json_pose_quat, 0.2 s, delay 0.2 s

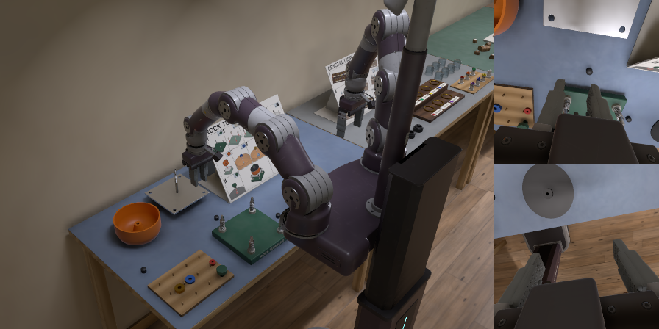R 279 -344 307, 0 0 -100, 0 -100 0, 94. L 558 130 184, 0 0 -100, -3 -100 0, 32. Base. Camera -533 1011 1219, 57 -59 -57, -71 -70 0
{"right": {"position": [0.279, -0.344, 0.307], "rotation": [0.002, -1.000, 0.000, 0.002], "gripper": 0.094}, "left": {"position": [0.558, 0.130, 0.184], "rotation": [0.001, -1.000, 0.015, -0.002], "gripper": 0.032}, "base": [0.000, 0.000, 0.000]}

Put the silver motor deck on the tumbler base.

{"right": {"position": [0.284, -0.344, 0.306], "rotation": [0.002, -1.000, 0.000, 0.004]}, "left": {"position": [0.562, 0.130, 0.181], "rotation": [0.001, -1.000, 0.015, 0.000]}, "base": [0.096, 0.000, 0.000]}
